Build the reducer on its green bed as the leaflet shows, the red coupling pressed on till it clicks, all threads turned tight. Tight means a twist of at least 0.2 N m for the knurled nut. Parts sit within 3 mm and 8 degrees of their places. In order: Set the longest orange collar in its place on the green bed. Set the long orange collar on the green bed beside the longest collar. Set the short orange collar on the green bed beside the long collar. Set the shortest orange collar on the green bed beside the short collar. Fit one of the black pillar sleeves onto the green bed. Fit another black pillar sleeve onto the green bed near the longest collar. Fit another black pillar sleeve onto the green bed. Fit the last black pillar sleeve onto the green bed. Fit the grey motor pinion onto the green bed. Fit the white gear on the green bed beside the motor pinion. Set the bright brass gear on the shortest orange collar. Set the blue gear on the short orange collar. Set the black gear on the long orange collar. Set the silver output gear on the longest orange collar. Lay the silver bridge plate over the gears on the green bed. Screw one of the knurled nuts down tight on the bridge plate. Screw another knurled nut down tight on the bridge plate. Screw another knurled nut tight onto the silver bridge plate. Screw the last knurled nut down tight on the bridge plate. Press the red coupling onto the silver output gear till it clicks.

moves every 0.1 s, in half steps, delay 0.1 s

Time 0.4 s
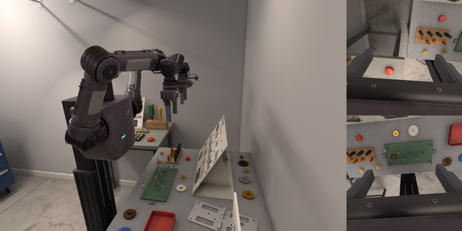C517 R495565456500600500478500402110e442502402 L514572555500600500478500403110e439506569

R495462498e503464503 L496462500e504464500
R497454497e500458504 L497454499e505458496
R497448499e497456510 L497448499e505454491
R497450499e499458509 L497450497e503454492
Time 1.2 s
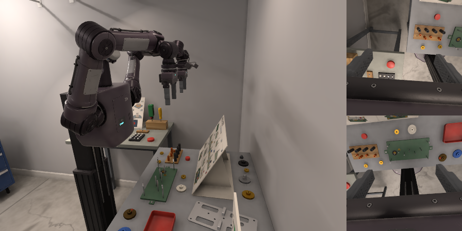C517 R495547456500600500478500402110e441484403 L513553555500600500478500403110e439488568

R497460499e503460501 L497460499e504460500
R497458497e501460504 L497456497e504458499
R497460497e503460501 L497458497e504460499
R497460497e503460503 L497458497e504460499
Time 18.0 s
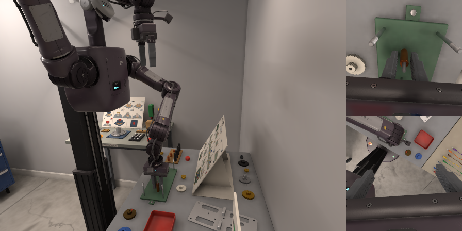C517 R477506423500600501540501408110e413442379 L474648437500600501402499522022e494542499

L500408515500500500505
L505432545
L511466580e533462564
L514492598e530462574
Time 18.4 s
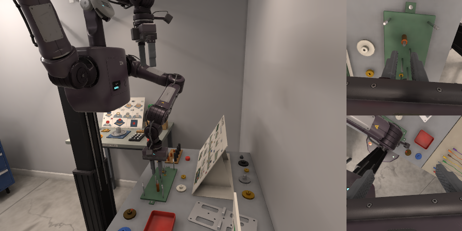C517 R477506423500600501540501408110e413442379 L474629439500600500403500522022e501533505

L513508602e520478582
L512516603e510496595
L513518602e501502599
L513518602
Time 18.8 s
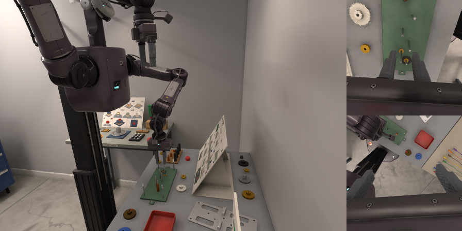C517 R477506423500600501540501408110e413442379 L478628460500600500403500522027e505528524

L513516602
L513514601
L513514601
L513516601e470478592
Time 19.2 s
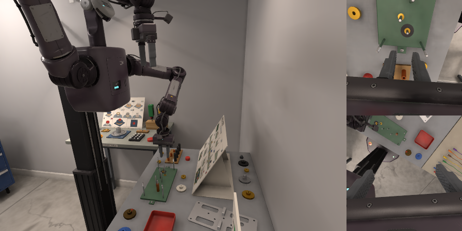C517 R477506423500600501540501408110e413442379 L481632483500600500403500522027e503526546

L511516592
L509522565e468498560
L504526537e477510535
L502516514
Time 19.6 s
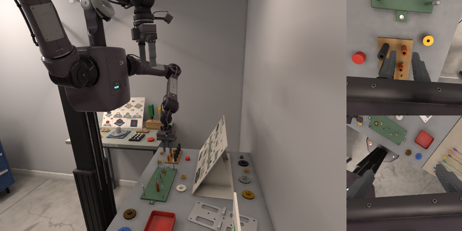C517 R477506424500600501540501408110e413442379 L485637505500600500403500522027e496523564

L499504503
L497500499
hold
hold
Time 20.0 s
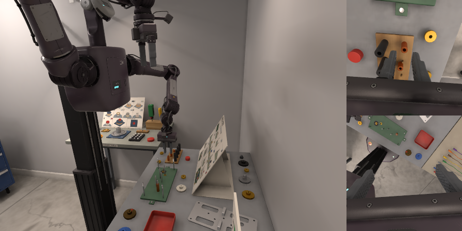C517 R477506424500600501540501408110e414442379 L485639507500600500403500522027e494524566

hold
L497520497
L498542494
L499548496e497534488
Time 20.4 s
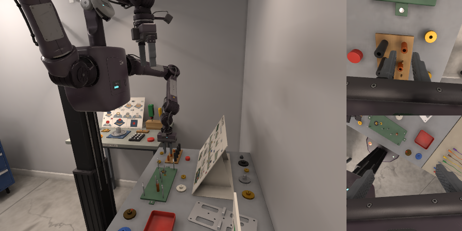C517 R477506424500600501540501408110e414442379 L485640507500600500402500522027e495525565

L497540499e489534500
L498522501
hold
hold
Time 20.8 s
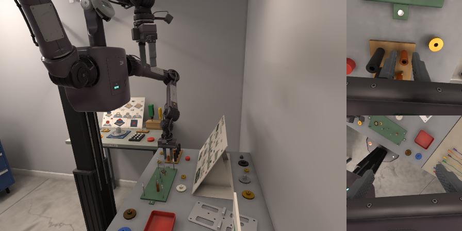C517 R477506424500600501540501408110e413442379 L485649506500600501402500522027e493532564

L497498499499500498473
hold
hold
hold
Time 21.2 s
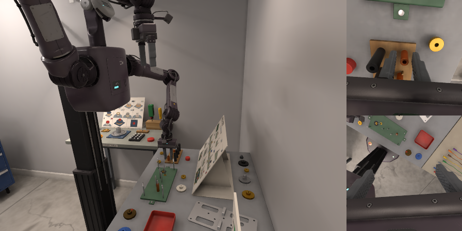C517 R477506424500600501540501408110e413442379 L485649506500600500402500522025e493532564

hold
hold
hold
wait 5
L497464497
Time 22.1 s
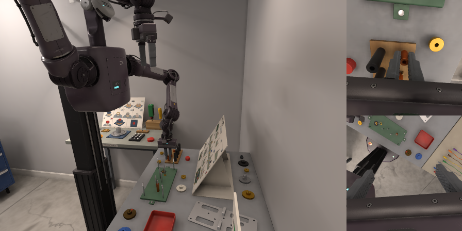C517 R477506424500600501540501408110e413442379 L485649506500600500402500522013e493532564

L496430491500498500500
L492426464500494500500
L483440431501492502500e533496448
L478462408503490501500e543512414
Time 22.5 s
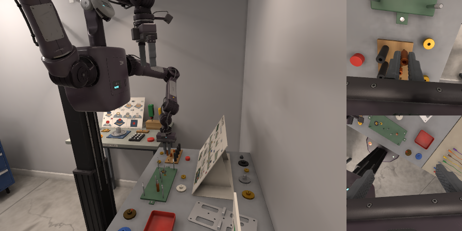C517 R477506424500600501540501408110e413442379 L484638503501600499402501520013e494528565

L477480395502486499500e536528397
L474488392500486500500e527528392
L472488393500486500500
L472488395500486500500
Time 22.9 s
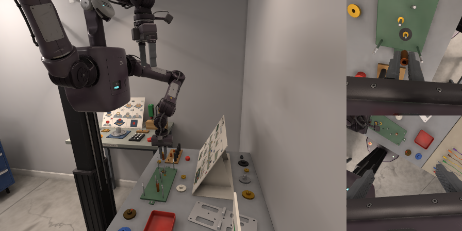C517 R477506423500600501540501408110e414442379 L479632478500600500400500510013e502532544

L472488395500486500500e501516392
L473488396497488499500e499494386
L477490401499488498500e494492395
L483504427500490500500e487504425
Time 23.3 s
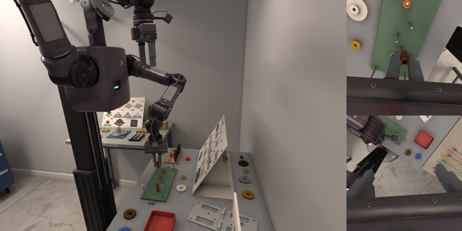C517 R477506423500600501540501408110e413442379 L473630454500600500400500500013e503535519

L489514457
L496512484
L497504499
hold
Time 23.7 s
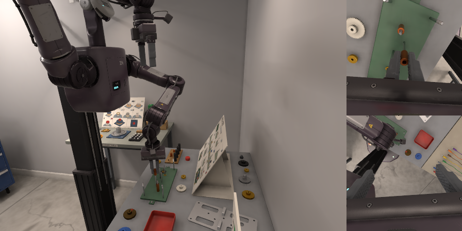C517 R477506423500600501540501408110e413442379 L471632445500600501400500496013e500536508

L497498503500498500500
hold
hold
hold
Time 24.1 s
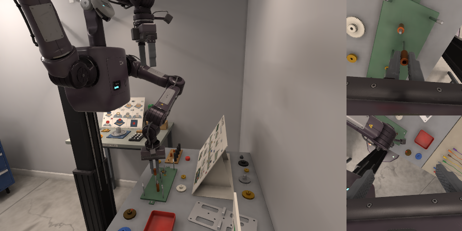C517 R477506423500600501540501408110e413442379 L471632446500600500400500495013e500537508

hold
L500498506
hold
hold
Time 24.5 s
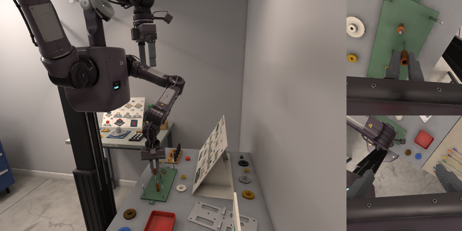C517 R477506423500600501540501408110e413442379 L471632446500600500400500495013e500536508

hold
hold
L497502503
L497506503
L499508503
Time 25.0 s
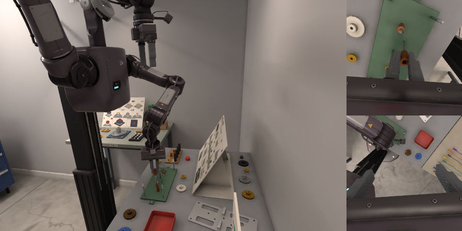C517 R477506423500600501540501408110e413442379 L471632446500600500400500496013e500537508

L498508501
L499508503
L499508503
hold
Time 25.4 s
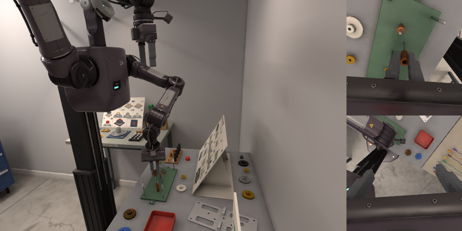C517 R477506423500600501540501408110e413442379 L471634446500600500400500496013e499538508

hold
L498500501
hold
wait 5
L498518501
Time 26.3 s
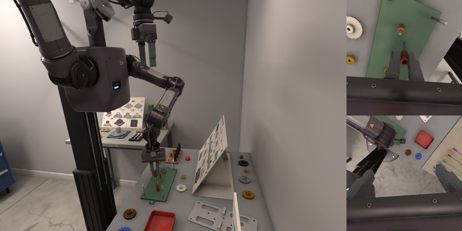C517 R477506423500600501540501408110e413442379 L471635446500600501400500496013e499538508

L498536501
L498544501
L498544501
L498540501
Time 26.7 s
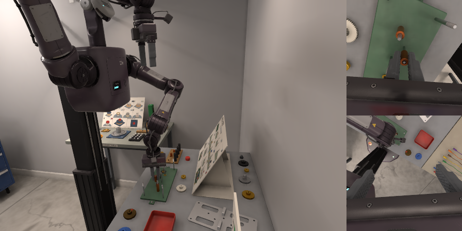C517 R477506423500600501540501408110e413442379 L471643446500600501400500495013e497541507

L498532501499500498510
L498518501
hold
L499500503
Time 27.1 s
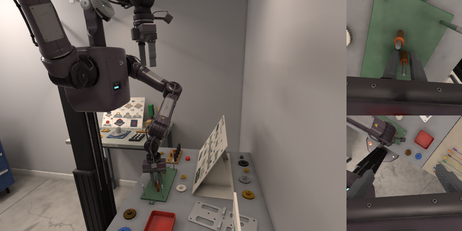C517 R477506423500600501540501408110e413442379 L471649446500600500400500495023e495545507

hold
hold
hold
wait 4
L499468503
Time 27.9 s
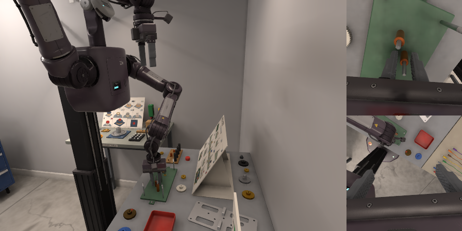C517 R477506423500600501540501408110e413442379 L471649446500600500400500495023e495545507

L500436504e521466509
L500414504
L500410511500502500504
L509430539e532442530
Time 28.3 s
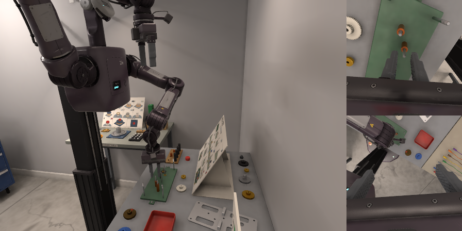C517 R477506423500600501540501408110e413442379 L471634446500600500400500496023e499539508

L516458571e533442554
L519486589
L520504598
L521512599
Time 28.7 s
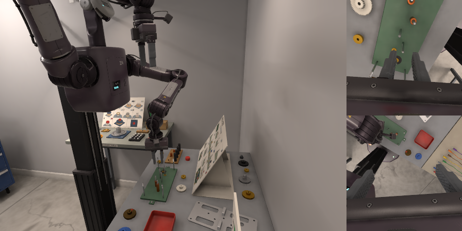C517 R477506423500600501540501408110e413442379 L474627459501600500400501496027e505529520

L520514598
L521514595
L521514595
L522514597
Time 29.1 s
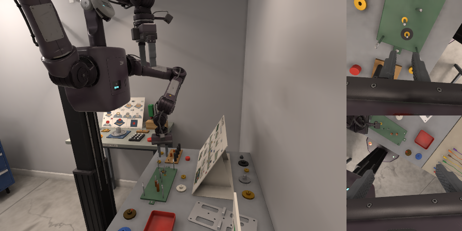C517 R477506424500600501540501408110e413442379 L480630483500600500400500496027e504527542

L521512595
L519512596
L519514596
L520518591
